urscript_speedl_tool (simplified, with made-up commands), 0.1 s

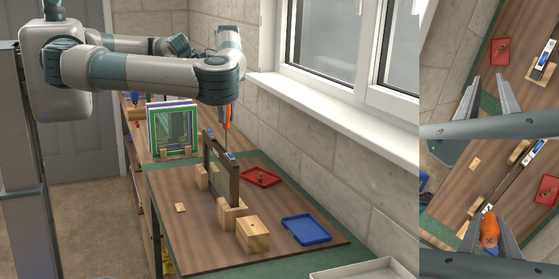R 47 411 1266, -2 100 2, 69 0 72, 27. L 21 428 1568, 55 83 3, -57 40 -72, 30. Base. Camera 782, -1 36 93, 100 1 0

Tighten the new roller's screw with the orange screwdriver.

right: speedl(in_tool([0.000, 0.000, 0.000, -0.02, 0.04, 2.16]), a=5)
right: rq_move(255)
left: speedl(in_tool([0.000, 0.000, 0.000, 0.00, 0.00, 0.00]), a=5)
left: rq_move(195)
set_base([0.000, 0.000, 0.00])
